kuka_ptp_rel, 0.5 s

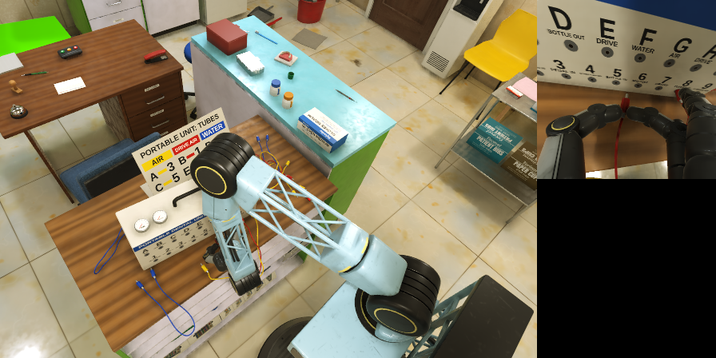R joints -16 69 7 130 35 -71 85, 615 86 67, 76 -25 -61, -20 -97 15, 5, tips 0 -19 160, 30 94 177, 0 10 161, -30 95 176. Torso joints 781. Base. Camera 147 449 1303, 36 -47 -80, -70 -71 9

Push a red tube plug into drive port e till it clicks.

PTP_REL {A1 0.38, A2 5.56, A3 -0.97, A4 -4.17, A5 -1.86, A6 -0.86, A7 0.25}
GRIP(0.1)
SET_thumb({thumb_x 0.0, thumb_y 3.3, thumb_z -2.2})
SET_index({index_x 0.0, index_y 0.1, index_z -1.4})
SET_middle({middle_x 0.0, middle_y -3.7, middle_z -2.8})
